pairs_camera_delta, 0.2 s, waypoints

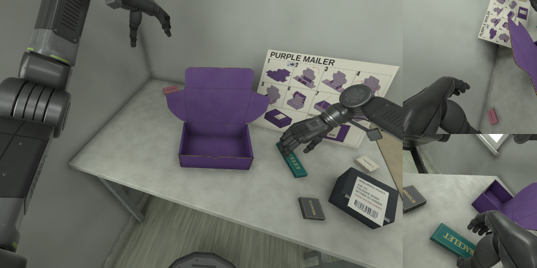R 330 61 602, 0 67 74, -99 12 -10, 60, tips 15 10 125, 21 84 125, 4 85 125, -12 86 122, -27 87 109. L -155 -298 534, -8 40 91, -84 46 -27, 96, tips 15 11 123, 21 -105 125, 4 -105 125, -13 -105 122, -28 -102 104. Base. Head 3 44. Camera 545, 0 -67 -74

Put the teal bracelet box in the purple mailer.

R: position x=+0 y=+10 z=+11 rotation rx=+0.1 ry=+0.0 rz=+0.0 grip=-1 thumb thumb_x=+0 thumb_y=+0 thumb_z=+0 index index_x=+0 index_y=-1 index_z=+0 middle middle_x=+0 middle_y=-1 middle_z=+0 ring ring_x=+0 ring_y=-1 ring_z=+0 little little_x=+0 little_y=+0 little_z=+0 | L: position x=+0 y=+0 z=+0 thumb thumb_x=+0 thumb_y=-1 thumb_z=+0 index index_x=+0 index_y=+0 index_z=+0 middle middle_x=+0 middle_y=+0 middle_z=+0 ring ring_x=+0 ring_y=+0 ring_z=+0 little little_x=+0 little_y=-1 little_z=+0
